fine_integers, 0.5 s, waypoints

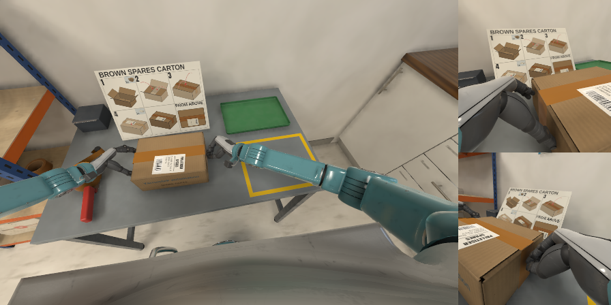R 489 17 72, 5 62 -78, 96 20 22, 0, tips 15 40 124, 21 49 125, 5 49 125. L 490 312 75, 11 -63 -77, -99 -5 -11, 94, tips 14 7 124, 20 -102 126, 4 -101 125. Base. Head -8 57. Camera 114 -10 644, 55 -8 -83, -14 -99 0
48896,1675,7235,-16092,-21302,-7926,0,1454,4008,12361,2099,4907,12473,451,4905,12480,48952,31231,7500,18738,-18559,7765,9398,1432,744,12437,1997,-10165,12551,412,-10143,12527,0,0,0,-1379,9880

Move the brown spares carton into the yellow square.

48601,299,10328,-16157,-21234,-7967,0,1500,4227,12276,2062,4865,12449,385,4993,12493,48740,28504,10570,18666,-18656,7713,7899,1474,-318,12712,2032,-9624,12719,412,-9787,12577,-4,71,1,-1263,9840
